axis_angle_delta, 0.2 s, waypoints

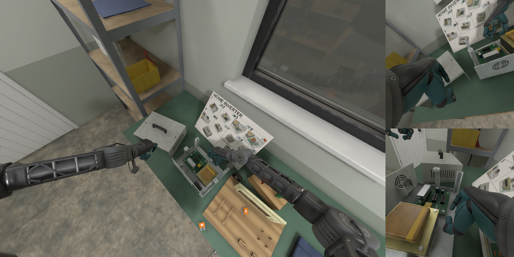R 483 -48 52, -31 30 -90, 70 71 0, 10, tips 17 29 106, 18 64 107, 6 43 74, -10 40 66. L 416 276 172, 0 1 -100, -94 35 0, 6, tips 18 -32 106, 18 -62 108, 7 -43 74, -10 -40 66. Base. Head 11 59. Camera 227 13 826, 51 10 -86, 20 -98 0

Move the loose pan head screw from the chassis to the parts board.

right position: -0.3 -0.4 -1.1; gripper: 1.0; thumb: 0.0 0.0 0.0; index: 0.0 0.0 0.1; middle: 0.0 0.0 0.0; ring: 0.0 0.0 -0.1
left position: 0.0 0.0 0.0; gripper: 0.6; thumb: 0.0 -0.1 0.0; index: 0.0 0.0 0.0; middle: 0.0 0.0 0.0; ring: 0.0 0.0 0.0
base: 0.0 0.0 0.0
head: 0.7 0.2
